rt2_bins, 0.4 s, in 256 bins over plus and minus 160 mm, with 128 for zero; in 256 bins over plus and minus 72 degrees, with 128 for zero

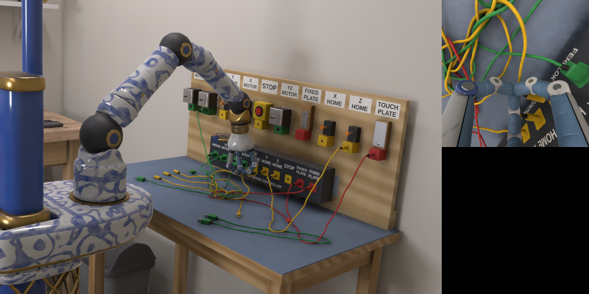R 630 37 65, 15 -1 -99, 98 -9 15, 1, tips 0 -10 133, 6 2 133, -8 3 134. Base. Camera -686 -1271 582, 66 72 -23, 74 -66 7

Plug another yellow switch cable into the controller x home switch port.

0 130 128 125 128 128 128 255 128 125 130 131 130 131 125 130 131 128 128 128
